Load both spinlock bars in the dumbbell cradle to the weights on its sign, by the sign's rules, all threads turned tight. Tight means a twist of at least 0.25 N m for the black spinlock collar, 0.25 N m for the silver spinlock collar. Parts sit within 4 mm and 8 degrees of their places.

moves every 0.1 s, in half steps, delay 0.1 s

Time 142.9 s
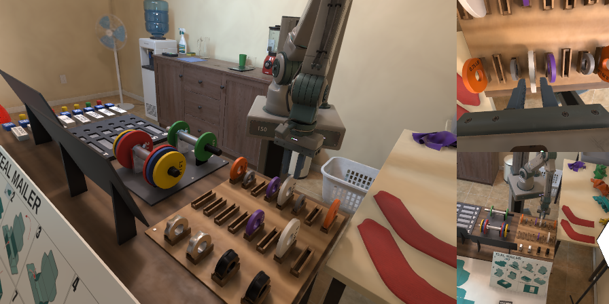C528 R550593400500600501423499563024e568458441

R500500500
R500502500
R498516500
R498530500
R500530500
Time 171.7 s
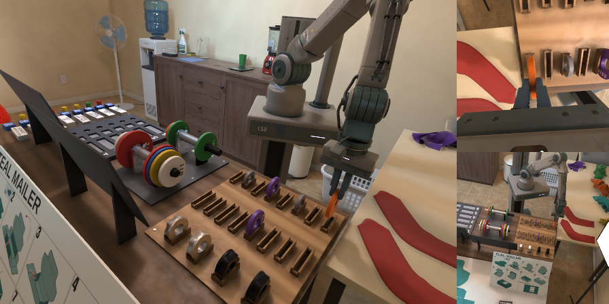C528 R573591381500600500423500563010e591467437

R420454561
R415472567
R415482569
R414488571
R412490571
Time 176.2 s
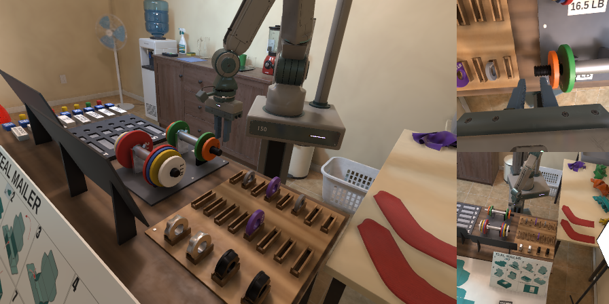C528 R503586436500600501423500563024e545452452

R580508437
R580510437
R580514437
R580516437
R576520437
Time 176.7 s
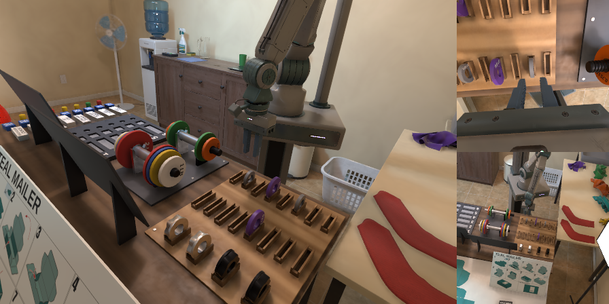C528 R526589419500600501423499563024e559454447

R573528440
R561536453e536528461
R538538471
R517530486
hold
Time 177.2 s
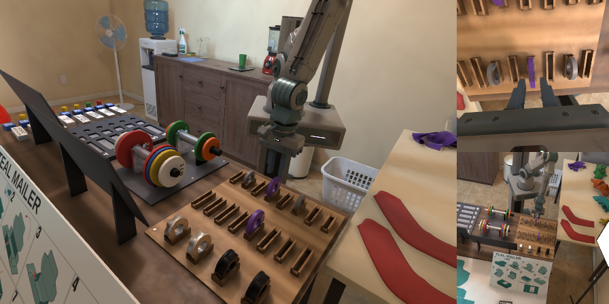C528 R541598407500600501423499563024e569460437

hold
hold
hold
R498518500
R498532502
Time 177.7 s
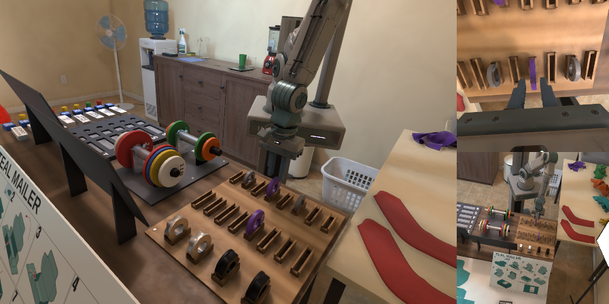C528 R541599407500600500422500563024e569461436

R498530500
R500518500
R500510500
hold
R500500500
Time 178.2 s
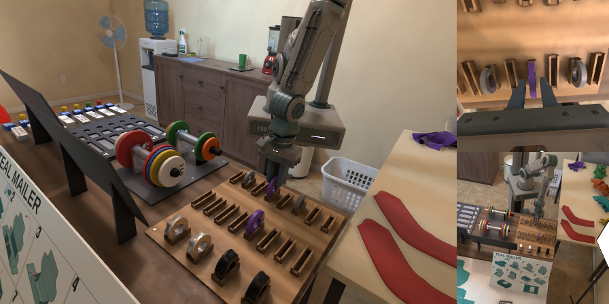C528 R541605407500600500422500563024e565465431

R500498500500500500476
hold
R500500500
hold
R500494500
R500470502
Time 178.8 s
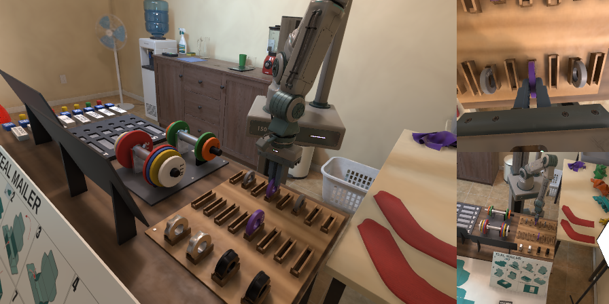C528 R541605407500600500422500563010e565465431

R497442505
R483418516
R465408528
R446418543
R430434555
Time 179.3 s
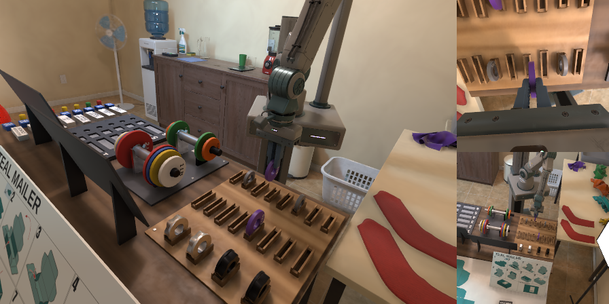C528 R538589410500600500422500563010e568455445

R422452563
R417462566e469480544
R415470569
R415476569
R414480571
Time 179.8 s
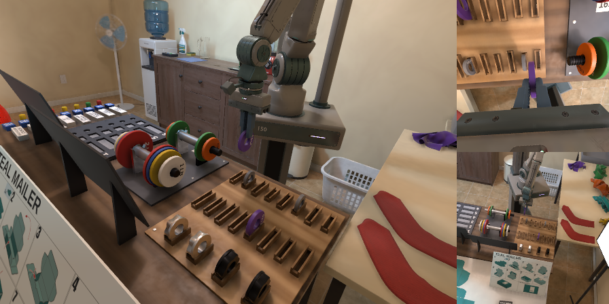C528 R517576426501600500423500563010e559448460

R413480569
R413480569
R414482571
R413482569
R415480569
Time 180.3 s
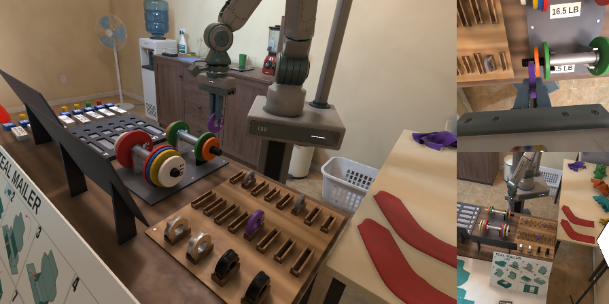C528 R493570445500600500422500563010e549447464

R415480569
R415482569
R413484569e446518488
R413490569e440522487
R415504569498500502500e428530490
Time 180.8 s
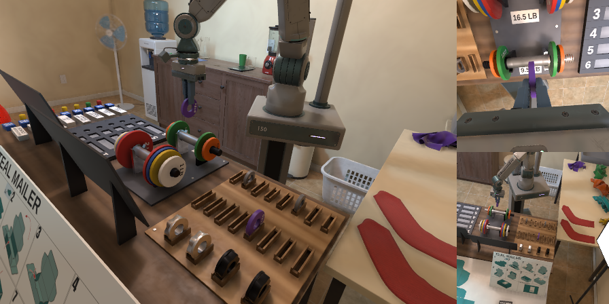C528 R469566464501600501422500563010e536450463

R419522568
R427548560
R439570549
R457590535
R474598520
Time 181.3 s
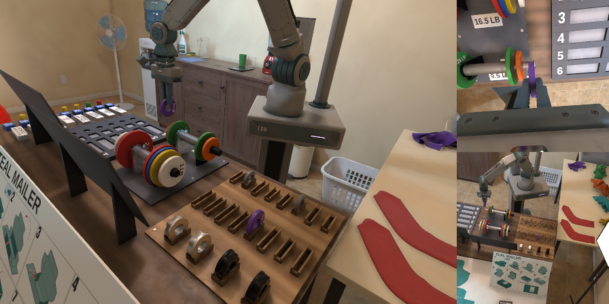C528 R448575481500600500422500563010e513461461

R488586509
R496564501
R500532500
R502508500
R502498500
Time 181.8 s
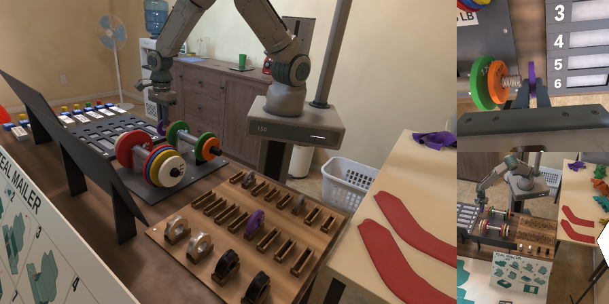C528 R444595484500600501422500563010e499471461

hold
R502498498
R510498491
R519498485
R525498482
